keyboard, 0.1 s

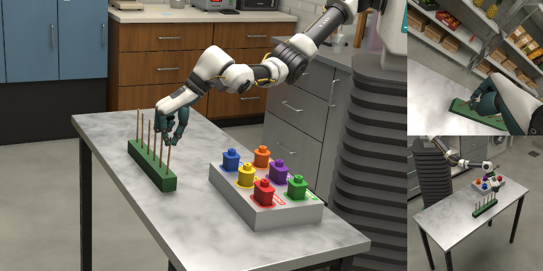R -47 506 1253, -3 100 -1, -95 -3 -33, 0, tips 15 38 124, 17 53 126, 6 44 75, -10 40 66, -21 39 59. Base. Camera 641, 3 36 93, 100 -7 0

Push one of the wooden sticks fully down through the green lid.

> thumb 1 -3 -1 middle 0 0 -1
